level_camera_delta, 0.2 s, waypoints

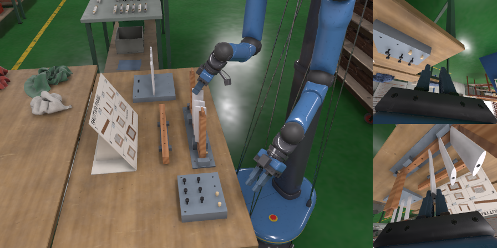R 31 722 1247, -47 86 17, -34 0 -94, 11. L 214 841 792, -57 75 -35, 52 0 -85, 24. Base. Camera 982, -1 59 81, 100 2 0

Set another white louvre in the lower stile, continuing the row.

R501507497499499500489 L499500501 B500500500
